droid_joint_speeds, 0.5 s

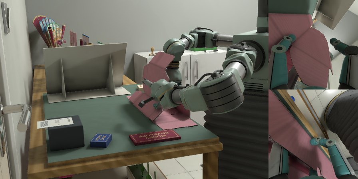R joints 95 4 -94 103 -117 95 82, 399 94 30, 3 10 -99, -98 19 -1, 29, tips 0 -34 145, 0 -2 137, -27 16 148. L joints 100 107 -122 140 -3 14 -60, 354 266 127, 67 -73 -13, 66 50 56, 87, tips 0 60 147, 61 -27 150, -23 -17 147. Torso joints 190. Base. Camera -364 1387 439, 58 -78 -23, -81 -59 -4

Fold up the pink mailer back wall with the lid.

[0.00, 0.00, 0.00, 0.00, 0.00, 0.00, 0.00, 0.81, 0.000, 0.000, 0.000, 0.000, 0.000, 0.000, 0.000, 0.000, 0.000, 0.00, 0.00, 0.00, 0.00, 0.00, 0.00, 0.00, 0.34, 0.000, 0.000, 0.000, 0.000, 0.000, 0.000, 0.002, 0.004, -0.001, 0.000, 0.000, 0.000, 0.000]
